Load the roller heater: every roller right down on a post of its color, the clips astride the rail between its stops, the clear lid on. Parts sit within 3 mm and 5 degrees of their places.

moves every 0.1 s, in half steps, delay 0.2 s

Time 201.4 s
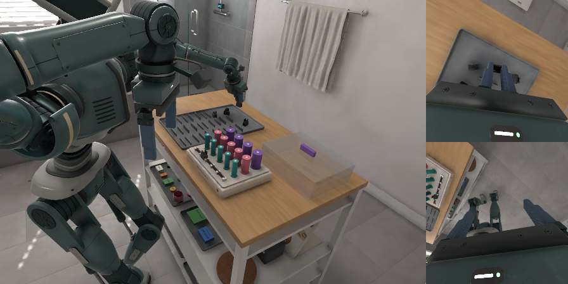C532 R479573365501600500482500402110e424533316 L542640571531590529569500428017e452575564

L469468398500506500500
L469472398499506502500
Re502500501 L469476398499506502500e515486495
L469478398499506502500
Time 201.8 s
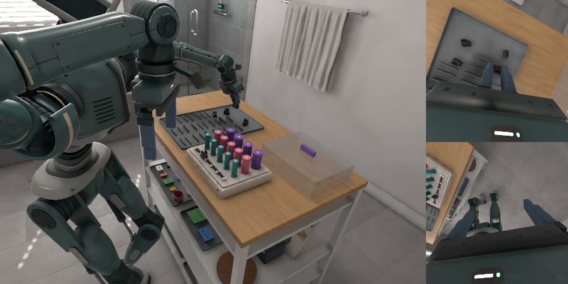C532 R479573365501600500482500402110e424533316 L535632549533590528566500425017e449574566

L469478398500506500500
L467484399500506500500
L468486397498506499500
L469488398497506501500
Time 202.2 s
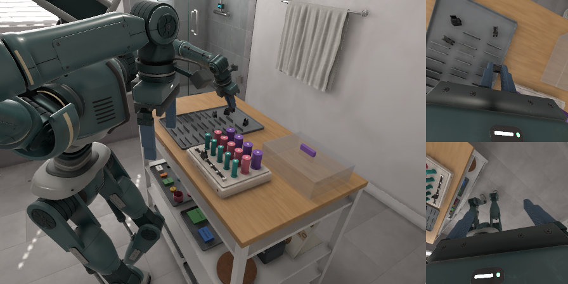C532 R479573365501600500482500402110e424533316 L528627527534590527562500422017e454572564

L471490396499506502500e562474466
L469494398499506502500e565468456
L469496398500506500500
L470498401500506500500
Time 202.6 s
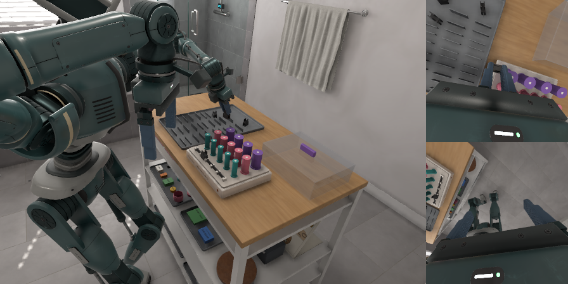C532 R479573365501600500482500402110e424533316 L521624505534590525559500419017e465568558

L469502398500506500500
L469508398497506501500
L468512397497506501500e567486412
L468516400500506500500
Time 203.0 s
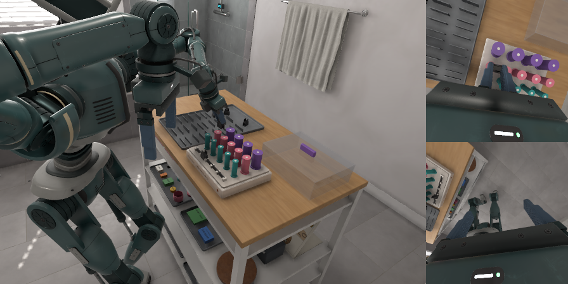C532 R479573365501600500482500402110e424533316 L514625483536590524555501417017e481563545

L473522408500506500500
L477528420
L482534442497504501500
L487538464
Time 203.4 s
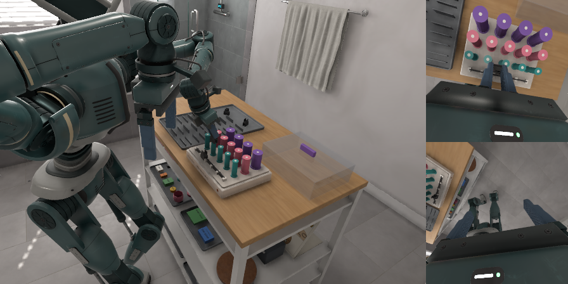C532 R479574365501600500482500402110e424533316 L508629462536590523552501415017e494562525

L495532485e508512479
L499524497
L500516500
L500510500
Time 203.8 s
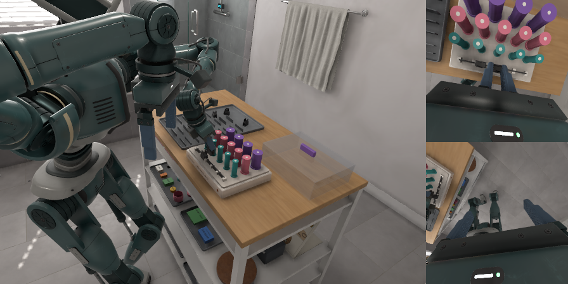C532 R479573365501600500482500402110e424533316 L506636455536591521551500414017e499565515

hold
hold
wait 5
L497516501
L496530500
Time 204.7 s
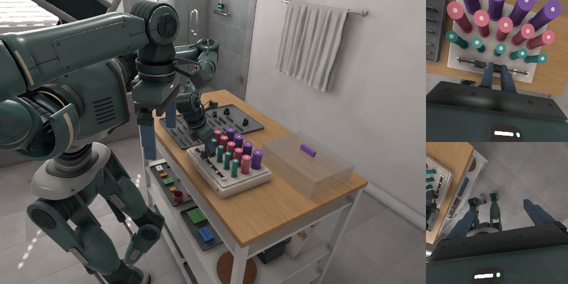C532 R479574365501600500482501402110e424533316 L506638455536591521551500414017e499567515

L496532500500502500500
L498526499
L500524500
L500526500
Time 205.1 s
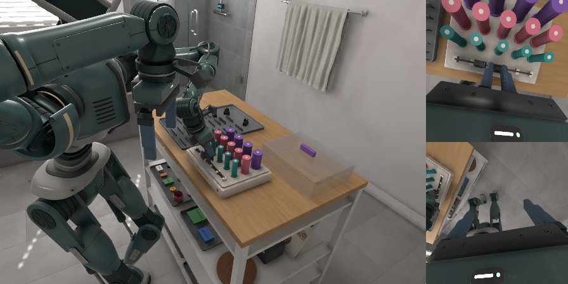C532 R479574365501600500482501402110e424533316 L505642455536591521550500414017e500569514

L497530501
L499536502
L499530502
hold
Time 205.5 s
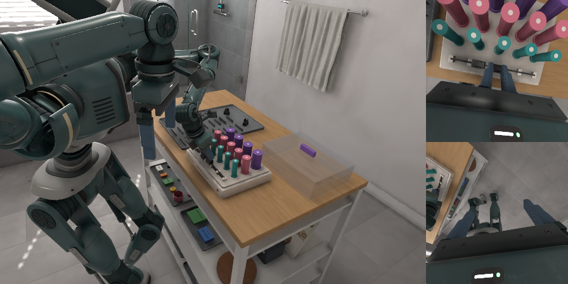C532 R478573365501600500482501402110e424533316 L505646455538590521550499413017e500572513

hold
L499510502e499498502
L498500503
L498498503
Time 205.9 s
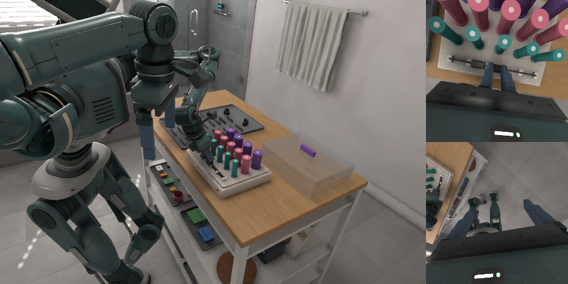C532 R478574365501600500482501402110e424533316 L505647455538590522550500413017e500573512

hold
L497498501
hold
L497498501502500501510
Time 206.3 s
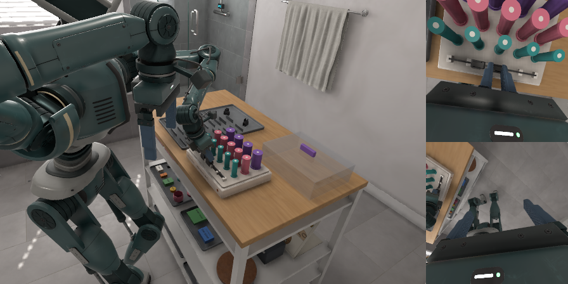C532 R479574365501600500482501402110e424533316 L505647455537591521550499413017e500572513

L497498501502500501509
hold
hold
hold
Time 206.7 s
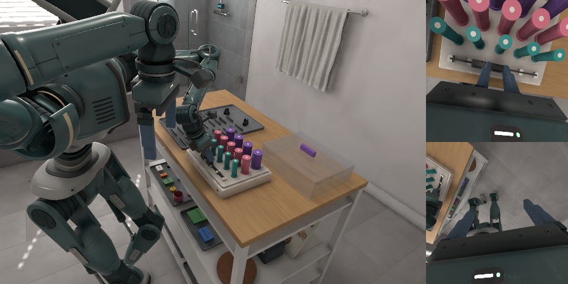C532 R479573365501600500482500402110e424533316 L505647455537591521550500413026e500572513

hold
L500486500
L502470501
L501456506
L501448513500498500500
L505450536500496500500
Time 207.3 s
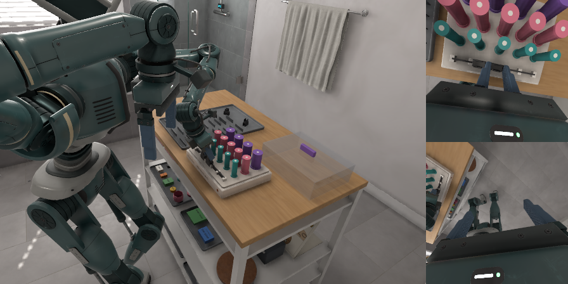C532 R479573365501600500482501402110e424533316 L505643455536591521550500413026e500569514

L513460562500494500508e469470568
L517474586500492500500
L517482601500490500500
L517490608502488501500
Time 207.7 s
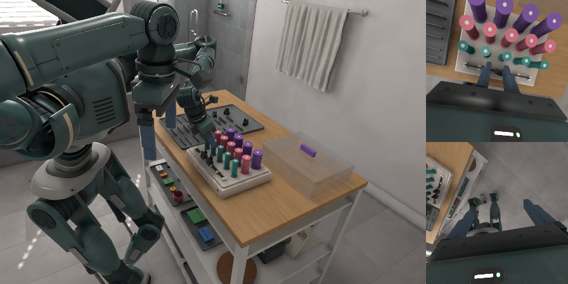C532 R479574365501600501482501402110e424533316 L506634463536591522552500415026e496564523

L518496606502488501500
L518502606500486500500e424512580
L518506606501486498500e421514573
L518512606501486498500e419522565
